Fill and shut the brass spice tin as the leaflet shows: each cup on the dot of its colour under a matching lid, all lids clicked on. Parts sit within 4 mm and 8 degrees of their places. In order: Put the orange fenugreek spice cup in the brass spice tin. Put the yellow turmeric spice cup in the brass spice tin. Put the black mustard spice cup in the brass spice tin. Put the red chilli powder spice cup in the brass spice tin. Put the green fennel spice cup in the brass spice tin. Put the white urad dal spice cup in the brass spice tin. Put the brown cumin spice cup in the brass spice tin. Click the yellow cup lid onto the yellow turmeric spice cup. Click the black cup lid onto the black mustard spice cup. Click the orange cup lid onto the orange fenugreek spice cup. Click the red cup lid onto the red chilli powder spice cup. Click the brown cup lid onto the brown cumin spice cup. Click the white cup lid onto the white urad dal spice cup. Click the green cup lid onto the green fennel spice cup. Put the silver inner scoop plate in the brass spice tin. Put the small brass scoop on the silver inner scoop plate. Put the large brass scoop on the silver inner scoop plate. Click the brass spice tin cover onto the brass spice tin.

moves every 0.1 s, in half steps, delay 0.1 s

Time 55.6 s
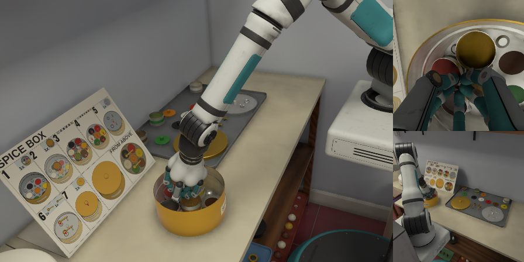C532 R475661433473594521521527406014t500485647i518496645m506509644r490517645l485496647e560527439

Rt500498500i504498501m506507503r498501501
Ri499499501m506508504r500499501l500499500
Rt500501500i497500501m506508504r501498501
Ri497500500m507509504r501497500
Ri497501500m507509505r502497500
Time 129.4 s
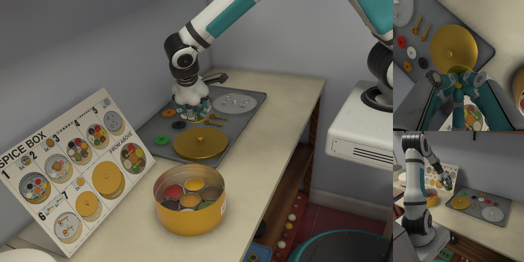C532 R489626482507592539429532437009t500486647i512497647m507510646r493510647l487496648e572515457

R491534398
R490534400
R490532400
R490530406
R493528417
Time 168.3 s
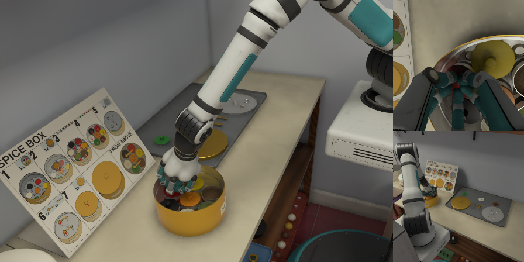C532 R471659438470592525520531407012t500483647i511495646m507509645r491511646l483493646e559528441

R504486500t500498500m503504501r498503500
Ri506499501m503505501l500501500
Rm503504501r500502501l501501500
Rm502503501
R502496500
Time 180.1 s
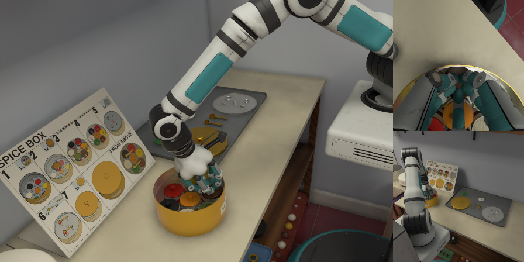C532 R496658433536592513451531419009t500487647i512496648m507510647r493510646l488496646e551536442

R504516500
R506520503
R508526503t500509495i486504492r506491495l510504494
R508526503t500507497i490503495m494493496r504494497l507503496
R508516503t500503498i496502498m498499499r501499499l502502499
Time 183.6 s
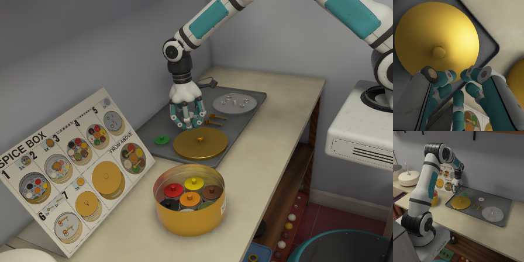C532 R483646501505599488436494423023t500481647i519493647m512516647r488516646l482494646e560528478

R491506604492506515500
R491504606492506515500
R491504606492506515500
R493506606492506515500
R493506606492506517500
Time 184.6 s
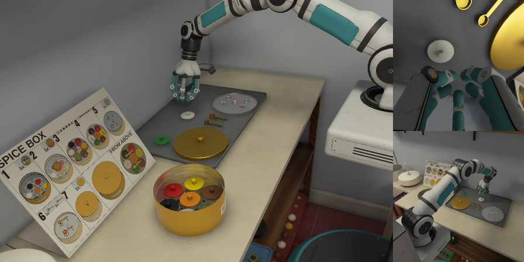C532 R475650557477594474434465434023t500481647i519493647m512516647r488516646l482494646e561550510

R498500534497502506500
R500498516500502504500
hold
hold
hold
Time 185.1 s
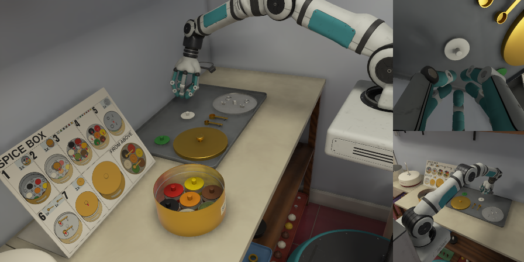C532 R475650564472592473434461436023t500481647i519493647m512516647r488516646l482494646e561557515

hold
hold
R502498498
R500498496
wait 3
R506510497
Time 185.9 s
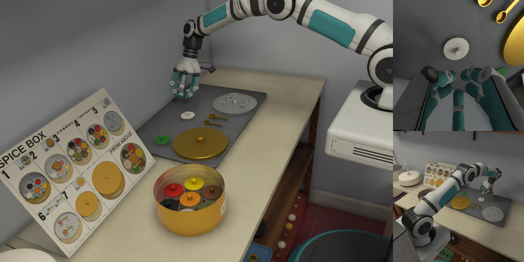C532 R474650564472592473434461436023t500481647i519493647m512516647r488516646l482494646e561557515

R509526491
R514546485
R516560482
R514556485
R507542493
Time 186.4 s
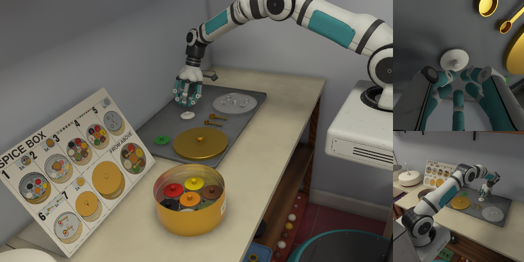C532 R477660561472592473434461436023t500481647i519493647m512516647r488516646l482494646e561558515

R504530496
R502520498
R502510500
Rt500497501
hold
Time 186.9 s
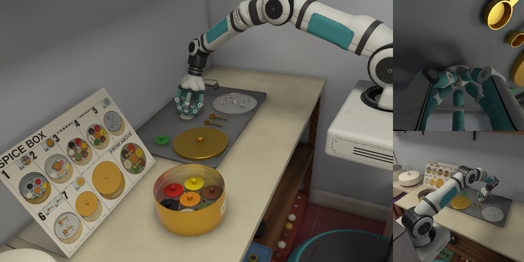C532 R478667560472592473434461436021t500484645i519493647m512516647r488516646l482494646e560561516

Rt500498502i498501500m499499500r501499500l501500501
Rt500501502i495502500m497496500r503496500l504501501
hold
Rt500502502i495502500m497496500r503496500l506502500
Rt500503502i494502500m497496500r500500499l506502500
Rt500503501i494502500m499500500l506502500
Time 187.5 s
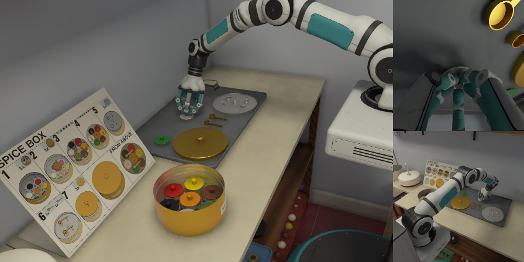C532 R478668561472592473434461436014t500488646i514495647m509513647r490513647l485495647e560561516

Rt500498500i494502499m500500499r500500499l506502499
Ri492502501l502500499
Rt500502499i493502499m497495498r501498499l505501497
Rt500507498i491502494m494492496r504495497l510502494
Rt500510496i488502490m492488493r507491494l515504492
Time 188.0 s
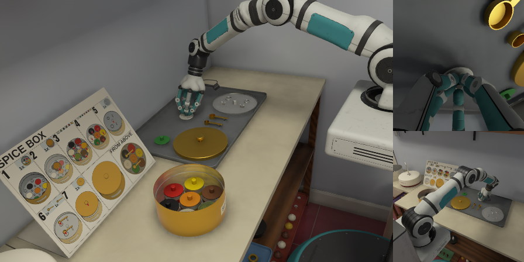C532 R478667561472592473434461436015t500488646i509499650m509513647r489514647l487496648e560561516

Rr507491494
Ri488502492
hold
R502500498m492491494
R502488498
R502472496
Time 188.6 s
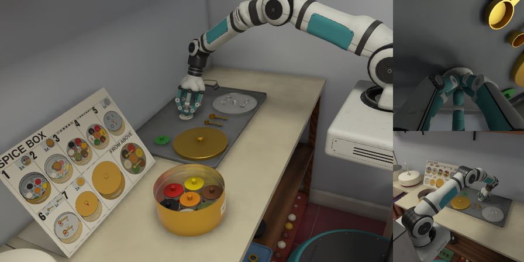C532 R477667560472592473434461436010t500491646i510499647m509511647r491513645l489497648e560561516

R503446486500498500500i489501493r503495497l513504492
R503428472500496500500i488502493r503496498l514504491
R504432444500492500500m493491494
R504446420500490500500
R504460406500488500500
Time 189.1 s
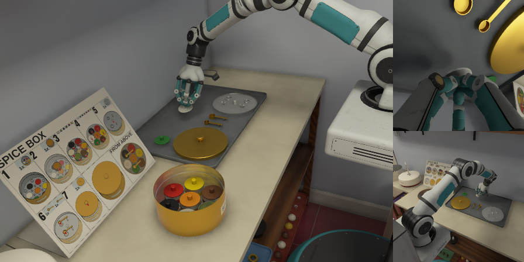C532 R478653551473592472437461433006t500492646i509500647m507509646r492511645l489497647e562549511

R505472398500486500500i488501493m495493495r503495497l514502492
R505478394498486500500r502495497
R505478396498486500500
R505478396500486500500
R505478396500486500500i488500493m495493496
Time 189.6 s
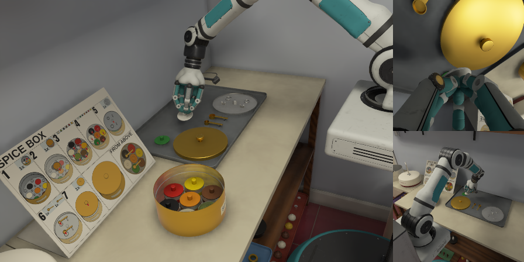C532 R479646526476592469445461426006t500492646i509500647m507509645r492511645l489497647e564533497

R505478396498486500500
R505478396498486500500r502495498
R505478396500488500500
R505478396500488500500
R505482394498486500500i487500493l515502492
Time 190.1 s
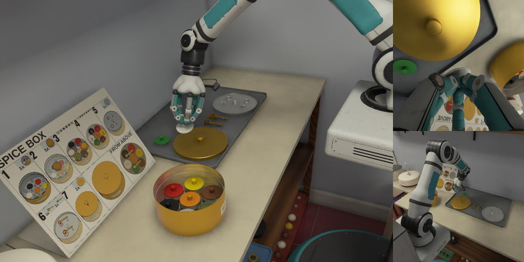C532 R480640493481592467455461419005t500492646i509500647m506509646r492511645l489497647e567523483

R503484394498486500500i487500492r501495497
R503488396498486500500i489501493
R503490396498486500500l515502491
R503494394500486500500
R503498394500486500500m496494496r501495498
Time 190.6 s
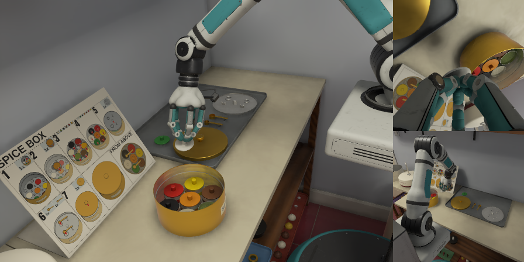C532 R480637464485592464466461414005t500492646i509500646m506509646r492511645l489497647e569518470

R501500394498486500500
R501502396498486500500i488501493
R501506396500486500500
R501508396500488500500i488500493r501496498
R502508402498488502500
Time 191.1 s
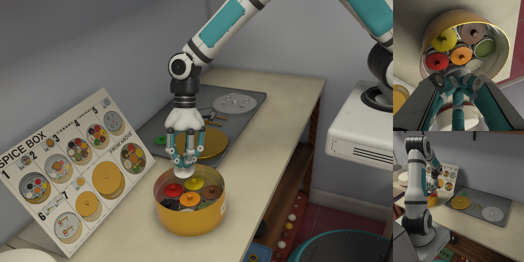C532 R480639434491592463478462410005t500492646i509500646m506509646r492510645l489497647e567518459

R501508414498490502500
R500506440500492500500l516502491
R502502464r500496498
R504500484498498500500
hold
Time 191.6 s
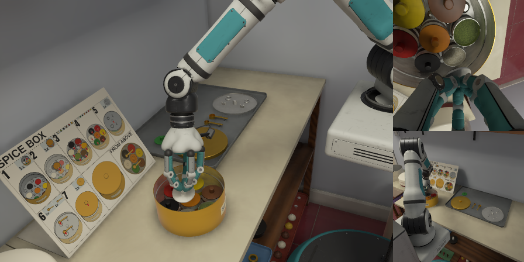C532 R480641416494592462484462409005t500492646i509500646m506509646r491510645l489497647e564521451

R502498500
Rl516502490
hold
R502502500496492502500
R502506502492486501500
R500512504490482499500m496495496
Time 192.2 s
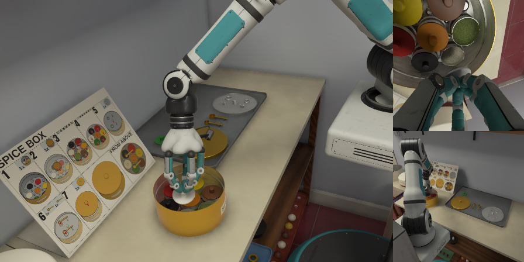C532 R480642416495591459488459410005t500492646i509500646m506509646r491510645l489497647e564521451

R500514504488480499500
R500514504486478499500
R500512504486478499500
R500514504488478499500
R502514502488478497500
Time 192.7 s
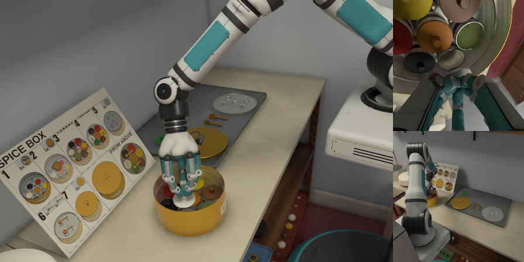C532 R479646417506586449505449414006t500492646i509500646m506509646r491510645l489497647e557528453

R500520498490480497500
R498526496492484497500
R501530492494490497500m497494496
R501532490
R501528492i489501493
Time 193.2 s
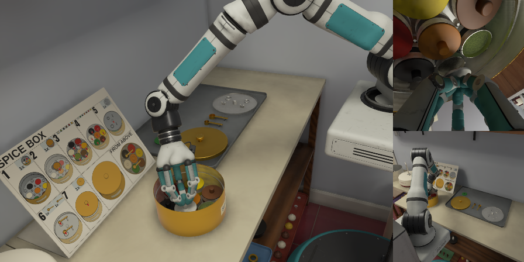C532 R479653415516582445516442420006t500492646i509500646m506509646r491510645l489497647e549537454

R500522496
R502518498i488501493
R502514498m497495497
R504514498
R504516498t500505497i490500494m498496498r500498499l514502492
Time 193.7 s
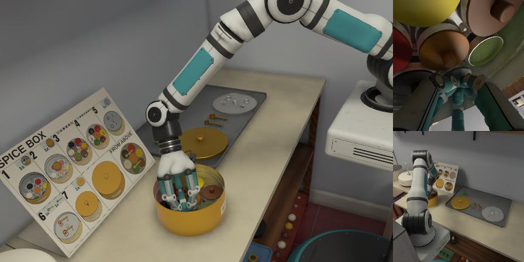C532 R479659414516582444516442420006t500492645i509500646m507509646r491510645l489497647e546541454

R504522496t500504498i491499495m499497499r500499500l512501493
R505524494t500503499i493499497m499497499l509501495
R504514496t500501500i497499499m500499500r500499500l503500499
R506504497t500499500i500499500m500499500r499499500l500499500
R506498497i500499500m501500500r499500500l500499500
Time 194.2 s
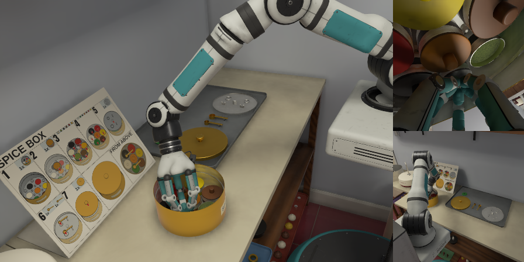C532 R478659415516581444516442420007t500492646i510501646m507511646r491512645l489498647e546542454

R504492498t500499500i501499500l499499500
R504488500t500499499m501501500r499501500
R504484500t500497499i503499499m502503500r498503500l498499499
R504484502t500492500i508496499m504506500r495507501l494497499
R504486502t500492501i507496500m503505501
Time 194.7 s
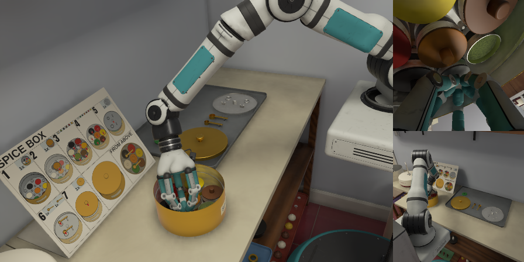C532 R479657414516582444516442420012t500489645i513499646m508512645r490513645l487497647e547540454

Rt500493501i505496500m503503501r497505501
R502496500r499502501l498499500
Rr501500501
Rr501499501
Ri500499500r502498500
Rr502497500
hold
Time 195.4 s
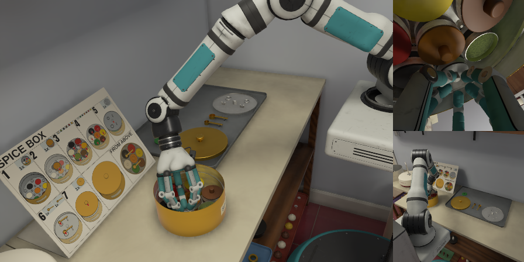C532 R479656414516582444516442420024t500481646i518495646m511515646r487517647l482494647e548539454

R504496502r501499500
hold
hold
hold
R502486502
R503470508
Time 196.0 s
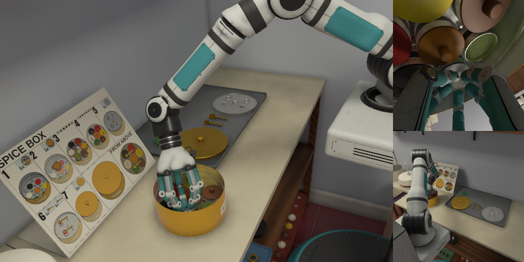C532 R479656415516582444516442420022t500481646i518494646m511515646r489516647l482494647e548539454

R506446519
R505432531
R497442550502506502500
R489464567504510500500
R481482586504514500500
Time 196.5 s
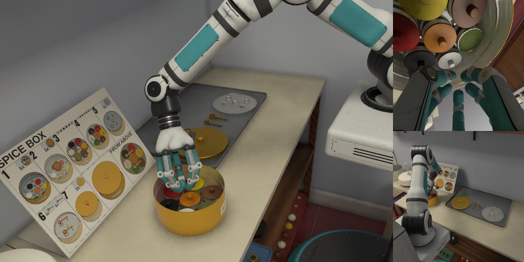C532 R479643422514582445515443419023t500481646i518494646m511515646r489516647l482494647e553532457

R473492600506516503500
R473496604506516503500
R473498604506516501500
R473502604508518501500
R473502604508518503500
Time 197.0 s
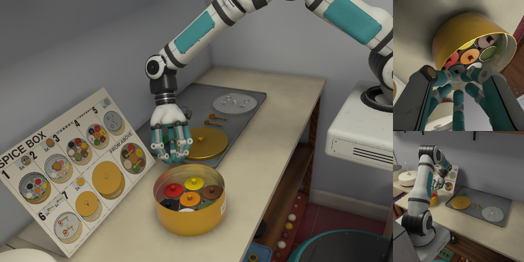C532 R471641448505585447503447415023t500481646i518494646m511515646r489516647l482494647e553533468

R473502604508518503500
R473506604506518501500
R473508602506518501500
R473512602508518501500
R473512602508518501500
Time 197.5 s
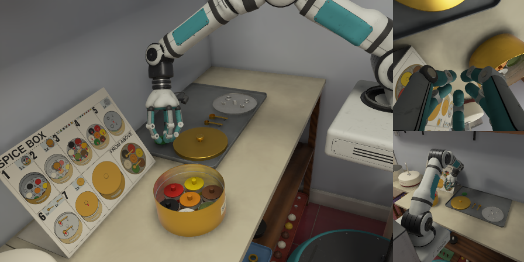C532 R462643477496588452489452413023t500481646i518494646m511515646r489516647l482494647e551539480

R473514602508518501500
R473516602506518501500
R473516600506516501500
R474514594508516501500
R477512584506516501500
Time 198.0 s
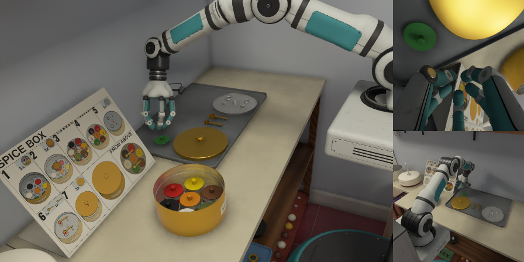C532 R454647506489591459474458413023t500481646i518494646m511515646r489516647l482494647e547553492

R486510561504512500500
R494506538504506500500
R498500516
hold
hold
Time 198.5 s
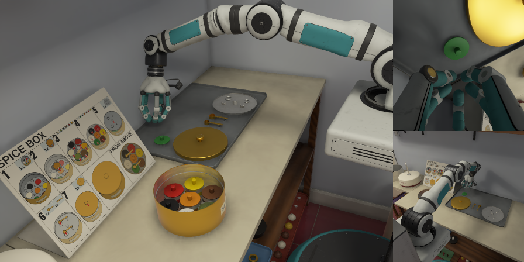C532 R450650520486592464466461414023t500481646i518494646m511515646r489516647l482494647e546564497

hold
R506510497
R511526493
R519546490
R523558488
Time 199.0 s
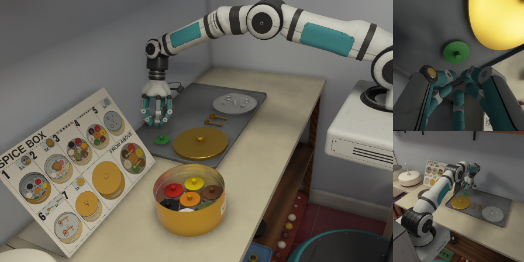C532 R451654519486592464467461414023t500481646i518494646m511515646r489516647l482494647e546564497

R519554492
R511542495
R506530499
R502520500
R502510500
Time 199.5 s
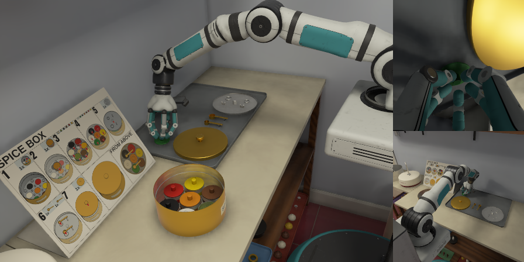C532 R454667518486592464467461414022t500481646i518494646m511515646r489516647l482494647e545566497

Rt500498502
Rt500496503
Rt500497502i499500500m500499500r501498500l502500500
Rt500500502i496501500m498497500r503496500l505501500
Rt500502502
Rm497497501r503496500l505502500
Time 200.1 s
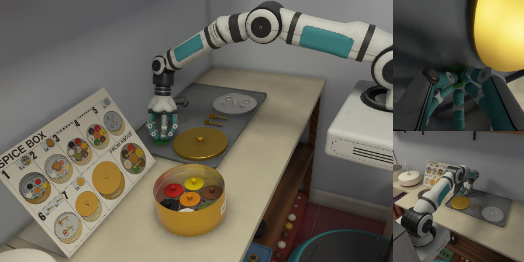C532 R454668518486592464467461414017t500486645i517494646m511514646r490514647l484494647e545567498

Rt500502502i496501501m497497501r503495500l505502500
Rt500498501i496501500m500501500r500499499l505502500
Ri495502500m500501499r500500499l506502500
Ri494502499l503501499
Rt500501500i497501498m497496498r503496498l504501497
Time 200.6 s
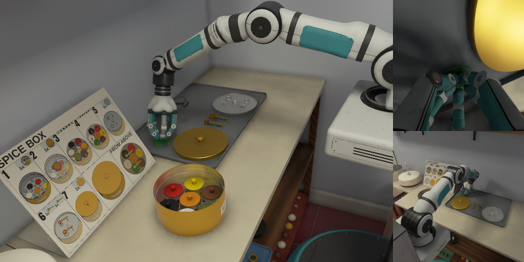C532 R454668518486592464467461414014t500488646i513496647m510514647r491513647l489497648e545567498

Rt500505498i492502495m494491496r506491496l509502494
R504500498t500507496i489503492m492488493r509488493l513504492
R504488498t500506497m493490494
R504470496r508490494l512504493
R507442491500498500500r507491494
R510424479500492500500i489504494
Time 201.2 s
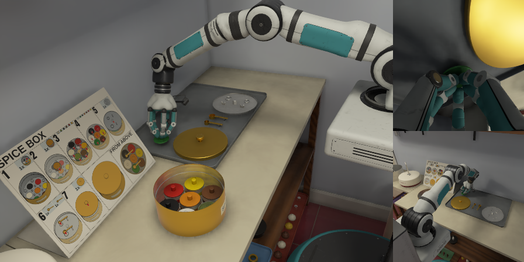C532 R454665518486592464466461414010t500489646i512496646m509512646r492511647l489497647e545565497

R519420458500482500500
R525428436500476500500
R531438421500470500500
R533448413498466500500
R536452411498464500500
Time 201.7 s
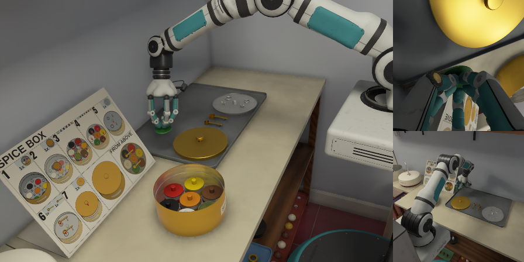C532 R460645501493592462485461409010t500489646i512496647m509512646r492511647l489497647e550547489

R538454409500464498500
R536460405500464498500
R536466403498462500500
R538474404498462500500
R538482404500464500500
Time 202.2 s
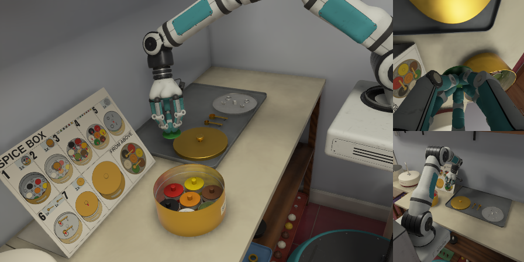C532 R470635475507592462517461410010t500489646i512496647m509512646r492511647l489497647e554533477

R539492402500464500500
R539498400500462498500t500507496i490504494m492491494r508491493l511503493
R539506400498464498500
R537512401498464500500
R539518402500464500500
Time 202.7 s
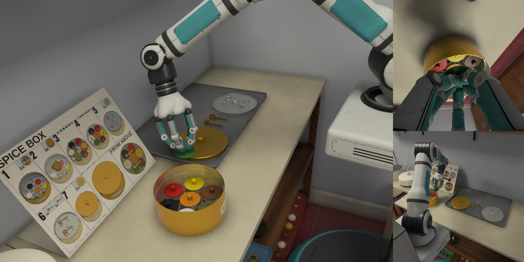C532 R480635448520592467547461421010t500489646i512496647m509512647r492511647l489496647e557527464

R539520402500466500500
R536520409498468500500
R533518421498472500500
R524514444500480500500
R514508465500488500500
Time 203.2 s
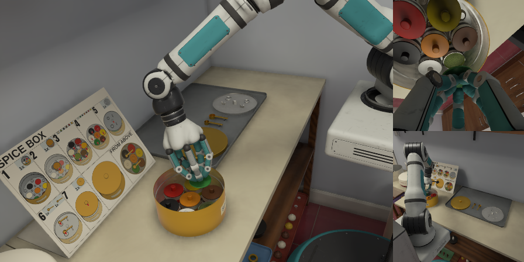C532 R490640423529592474569461439010t500489646i512496647m509512647r492511647l489496647e557527451

R508502485498494500500
hold
hold
hold
R502508500i490503494l511502494
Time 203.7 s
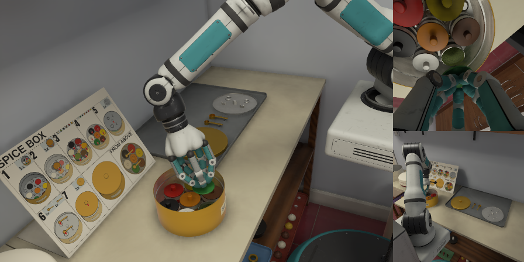C532 R491641420530592475571460442010t500489646i512496647m509512647r492511647l489496647e557528448

R502520498502500500500
R505538494
R509550493502500500500
R513552491
R513542491
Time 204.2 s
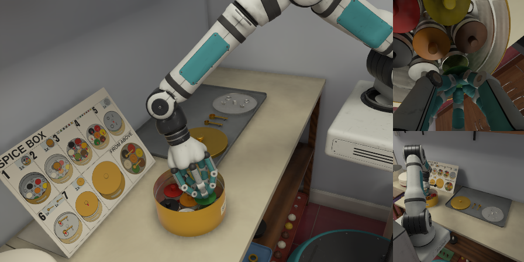C532 R492651419531592476571461441010t500489646i512496647m509511647r492511647l489496647e554532447

R511532493
R506524497
R506518501
R504516500
R504516498
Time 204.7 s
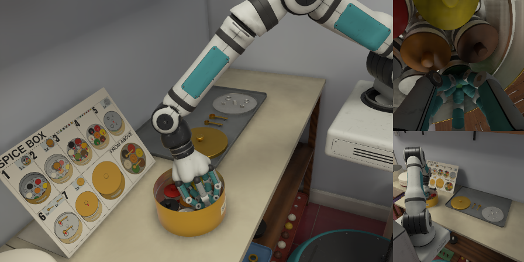C532 R493659418531592476571461441010t500489646i512496647m509511646r492511647l489496647e551535446

R506520499i491502495m493490493r508490493
R506526499i489503494m493490494r507490494l511504494
R506526499t500504498i492502495m494492495r506492495l509503495
R508516499t500501500i497500499m498497499r502497499l503500499
R506504499t500499501i500499501m500499500r500499500l500499501
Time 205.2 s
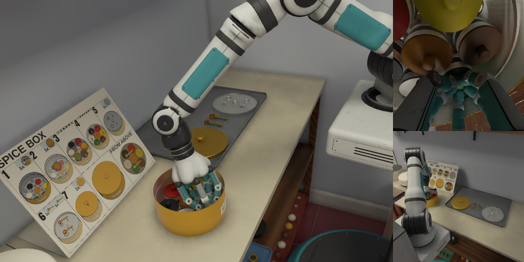C532 R493660418530592476571461441011t500491644i512497646m509513647r492512647l490498646e550536446

R506498499t500498501i501499501m500499500r500500499l499498501
R506492501t500498500i501499500m500500499r500500499l499498500
R506488501t500498500r500501499l498499500
R504486500t500496499i503499499m501502499r498502499l497499499
R502486500t500494500i505498499m502503500r498504500l494498499
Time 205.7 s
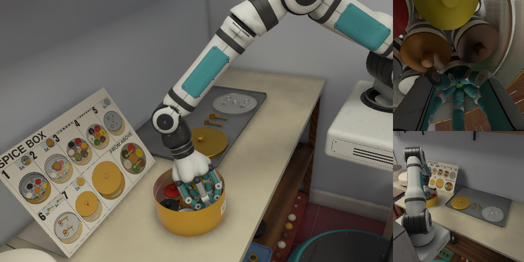C532 R493658418531592476571461441014t500487645i514496647m510514647r491513647l487496647e551535446

R502488502t500493501i504498500r498503500
R502492502t500496501m501501500r498504501
Rt500498501l498499501
hold
Rr498503501
R502496500
R502488500r498504501
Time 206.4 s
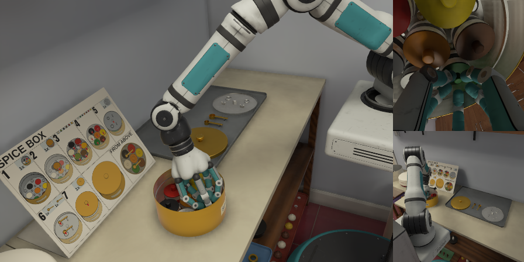C532 R493657418531592476571461441022t500480646i518494646m512516646r489515646l481494647e552534446

R500476502t500498500i502499500m501502500r497505501l498499499
R495458508i503499500r498505501l498499500
R489442513t500498500r499501500
R490432521502502502500m501501500
R495430528504506504500r501498499l499500500
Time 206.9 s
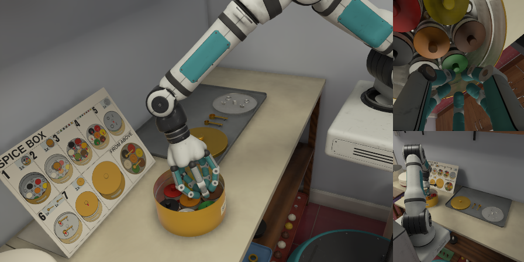C532 R491646420530592476571462441028t500478646i520493646m512517646r486520647l480493647e555531447

R504432537506512505500
R511438545507514507500r501499500
R515446546507516509500
R516452540507514507500
R513464530506510505500
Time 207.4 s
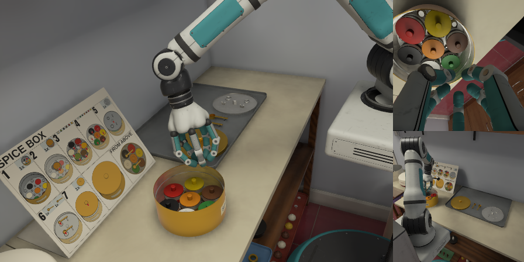C532 R492630431521595478565470430028t500478646i521493646m513518646r487518647l479493647e566520452

R508478517504506502500
R505490509
hold
hold
hold
R505498513500502502500
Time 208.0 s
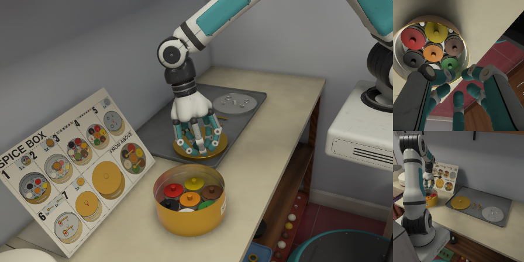C532 R493626435519596480563472427028t500478646i521493646m513518646r487518647l479493647e570516454

R509502529502502502500
R516506554502504502500
R520510575504506502500
R525510591504508504500
R526512597506508505500
